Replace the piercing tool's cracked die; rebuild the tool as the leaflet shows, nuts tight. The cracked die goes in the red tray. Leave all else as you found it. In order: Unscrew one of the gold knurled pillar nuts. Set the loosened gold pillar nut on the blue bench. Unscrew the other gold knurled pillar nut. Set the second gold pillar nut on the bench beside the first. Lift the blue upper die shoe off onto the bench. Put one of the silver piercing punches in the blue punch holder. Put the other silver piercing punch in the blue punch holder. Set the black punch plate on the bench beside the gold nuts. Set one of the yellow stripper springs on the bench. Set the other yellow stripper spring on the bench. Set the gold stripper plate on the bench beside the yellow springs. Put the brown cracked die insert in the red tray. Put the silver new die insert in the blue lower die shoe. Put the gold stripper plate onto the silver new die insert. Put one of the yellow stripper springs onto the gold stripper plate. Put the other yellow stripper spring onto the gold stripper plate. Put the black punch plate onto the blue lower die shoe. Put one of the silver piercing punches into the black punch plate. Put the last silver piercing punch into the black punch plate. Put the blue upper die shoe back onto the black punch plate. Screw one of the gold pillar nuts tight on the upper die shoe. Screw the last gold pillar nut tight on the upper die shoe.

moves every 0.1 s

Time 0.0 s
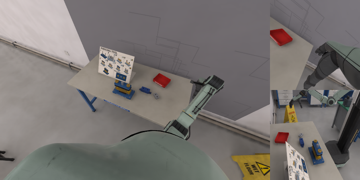C554 R618673374500600500550500587115t519487648i527625649m505626650r484626645e550644288

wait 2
Ri501500500m501500500r500488501
Ri502500500m502500500r500451492
Ri503500500m502500500r502430465
Rm502500500r503440438
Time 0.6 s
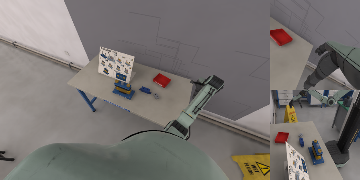C554 R618673374500600500550500587115t519487648i529625649m507626650r483592643e550644288

Rr504472445
hold
Rr500500491
Ri500499500
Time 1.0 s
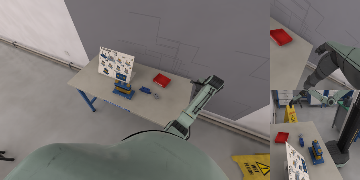C554 R618673374500600500550500587115t519487647i530625649m508626650r487548581e550644288

R496500501t500504501i500494501m500496500
R490500502t500507501i500491501m500493500
R481500505t500510501i500489500m500490500
R470499508500499500500t500510500i500489500m500489500
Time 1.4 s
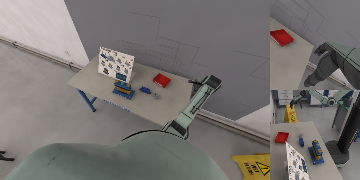C554 R615673375500600500550500587107t520492649i530617650m508620650r487548580e547645288

R460500510t500510500i500490500m500489500
R452500513500499500500t500510500i500490500m500489500
R448500513500498500500t500511500i500489500m500489500
R448500513500498500500t500511500i501489500m500489500
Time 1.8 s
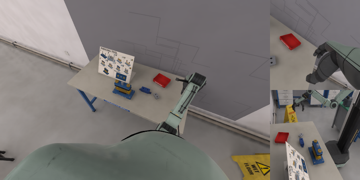C554 R597673380501600500548499588081t520505649i530603650m508606650r487548580e537650288

R449500514500498501500t500511500i501489500m500489500
R448500514499497501500t500510500i500495500m500489500
R448499513t500510500i500495500m500495500
R448500513500498500500t500502500i500496500m500495500
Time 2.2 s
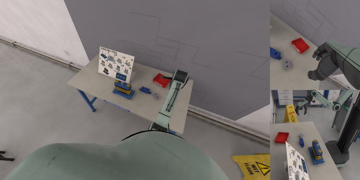C554 R570673387500600500545500589053t520520649i531592650m508592650r487548580e526653288

R448500514500497501500t500502500
R448500514500497501500t500503499i500497499r500500499
R449500513500497500500t501517497i499492498m500492498r500500497
R448500513500497500500t500502500i500501500m500499500r500500499
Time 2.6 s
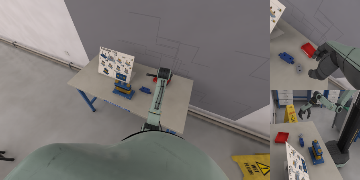C554 R547673393501600500542500591042t520526648i531586649m508588650r487548579e517654290

R448499514500498501500i500503501r500500501
R448499514500498501500
R448500513500497501500
R448500513
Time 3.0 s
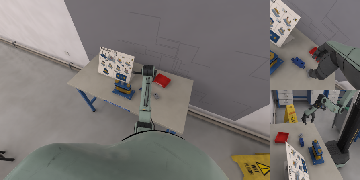C554 R524673399500600500538500592045t520524649i531589650m508588650r487548580e509653293

R449499513500498500500
R448499513500498500500
R450499513500498500500
R454499512
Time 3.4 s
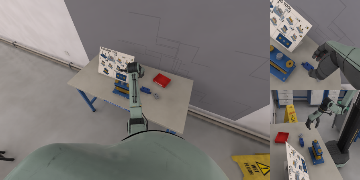C554 R501672405501600499536500593045t520524649i531589650m508588650r487548580e500651298

R461501510501499501500
R468503508501499501500
R479505505
R490507503
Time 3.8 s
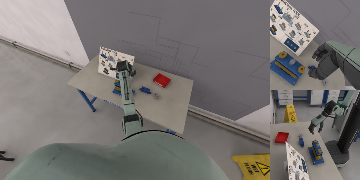C554 R487674409501600500535500594045t520524649i531589650m508588650r487548580e494648301

R496506501500499501500
hold
hold
R500500500
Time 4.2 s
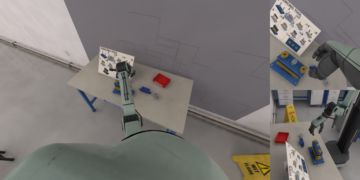C554 R486675410500600500534500594045t520524649i531589650m508588650r487548580e494648300

hold
R500503500
R500510500e500509500
R501517500e500518500
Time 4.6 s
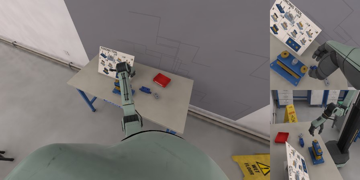C554 R486676410500600500534500594045t520524649i531589650m508588650r487548580e494647300

R501521500e500522500
R500518500e499520501
R500512500e499514501
R500504500
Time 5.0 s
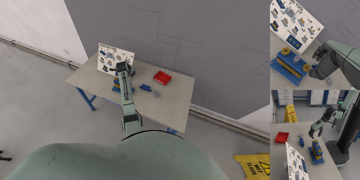C554 R486675410500600500534500594045t520524649i531589650m508588650r487548580e494648300

hold
hold
hold
R499501500500502500500
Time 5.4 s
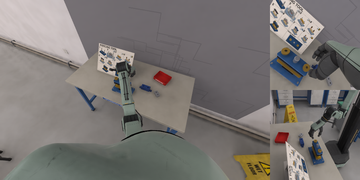C554 R486675410500600500535500594045t520524649i531589650m508588650r487548580e494648300

R498502499500505500500
R498503499500507500500
R499503499500508499500
R498503500500510499500
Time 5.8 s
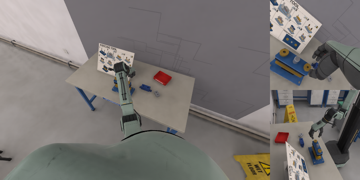C554 R485677409500600500545500589045t520524649i531589650m508588650r487548580e492648301

R498503500500511500500
R499504500500511500500
R499504499500511500500
R499504499500511500500
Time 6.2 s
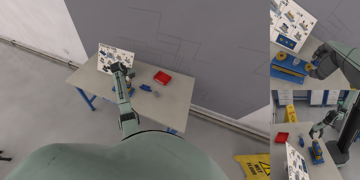C554 R484678409500600500560500580045t520524649i531589650m508588650r487548580e490647302

R499505499500511500500
R499505500500511500500
R499505500500511500500
R499507500500511500500
